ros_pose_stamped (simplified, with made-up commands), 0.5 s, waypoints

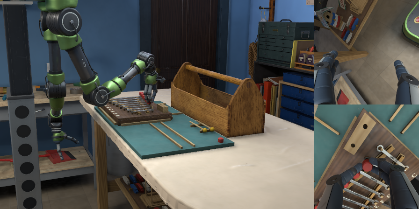R 556 -21 1068, -4 -3 -100, -75 -66 5, 15, tips 0 -17 145, 12 14 147, -12 16 146. L 161 451 664, 54 2 -84, -74 -47 -49, 126, tips 0 75 145, 12 -74 147, -12 -74 147. Base. Camera -150 -1919 1528, 35 91 -23, 93 -36 0
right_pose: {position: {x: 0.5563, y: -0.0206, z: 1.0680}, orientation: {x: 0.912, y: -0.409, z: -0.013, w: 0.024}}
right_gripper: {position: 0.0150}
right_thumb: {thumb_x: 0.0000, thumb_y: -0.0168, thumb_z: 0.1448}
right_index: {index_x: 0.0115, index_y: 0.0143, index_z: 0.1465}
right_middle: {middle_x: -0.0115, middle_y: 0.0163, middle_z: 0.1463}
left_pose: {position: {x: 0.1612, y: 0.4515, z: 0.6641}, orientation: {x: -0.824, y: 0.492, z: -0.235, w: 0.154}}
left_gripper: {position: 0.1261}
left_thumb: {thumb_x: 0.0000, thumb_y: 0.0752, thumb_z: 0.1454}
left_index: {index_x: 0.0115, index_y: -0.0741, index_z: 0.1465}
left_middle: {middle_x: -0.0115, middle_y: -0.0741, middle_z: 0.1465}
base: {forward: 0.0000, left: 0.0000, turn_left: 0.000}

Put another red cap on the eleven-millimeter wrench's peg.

right_pose: {position: {x: 0.5548, y: -0.0227, z: 1.0572}, orientation: {x: 0.911, y: -0.411, z: -0.013, w: 0.024}}
right_gripper: {position: 0.0006}
right_thumb: {thumb_x: 0.0000, thumb_y: -0.0078, thumb_z: 0.1418}
right_index: {index_x: 0.0115, index_y: 0.0073, index_z: 0.1435}
right_middle: {middle_x: -0.0115, middle_y: 0.0083, middle_z: 0.1433}
left_pose: {position: {x: 0.1608, y: 0.4512, z: 0.6643}, orientation: {x: -0.824, y: 0.493, z: -0.235, w: 0.155}}
base: {forward: 0.0002, left: -0.0001, turn_left: 0.000}
